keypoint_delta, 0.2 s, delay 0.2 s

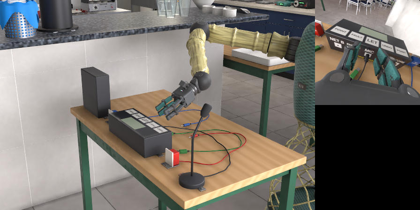R 24 624 1636, -74 43 -52, -58 0 82, 46. Base. Camera 731, 0 34 94, 100 1 0

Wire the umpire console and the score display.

R590474484506534521514535526 B500500500
